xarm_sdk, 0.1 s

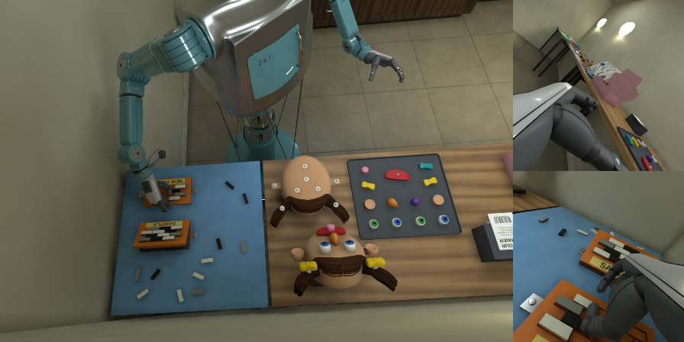R 144 -519 24, 22 27 -94, 81 -59 2, 12, tips 18 27 107, 19 63 108, 6 45 65. L 302 411 79, 77 -63 0, -63 -77 2, 96, tips 15 12 123, 21 -106 124, 4 -106 125. Base. Camera 648 -445 1114, -33 20 -92, 63 77 -6
right.set_servo_cartesian([144.3, -519.5, 24.2, 178.8, -20.6, 54.5])
right.set_gripper_position(107)
right.move_thumb(18.0, 26.9, 106.8)
right.move_index(18.7, 63.2, 107.6)
right.move_middle(6.2, 44.7, 64.6)
left.set_servo_cartesian([301.6, 410.6, 78.6, 101.2, -88.9, 39.5])
left.set_gripper_position(850)
left.move_thumb(15.1, 11.9, 123.1)
left.move_index(21.2, -105.6, 124.3)
left.move_middle(4.1, -106.1, 125.3)
base.move(0.0, 0.0, 0.0)

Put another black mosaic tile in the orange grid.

right.set_servo_cartesian([161.1, -538.5, 45.0, 177.1, -16.3, 59.5])
right.set_gripper_position(89)
right.move_thumb(17.2, 29.3, 106.5)
right.move_index(17.8, 64.1, 107.6)
right.move_middle(6.2, 44.6, 71.0)
left.set_servo_cartesian([301.7, 410.4, 78.7, 102.4, -88.9, 38.3])
base.move(0.0, -0.1, 0.0)
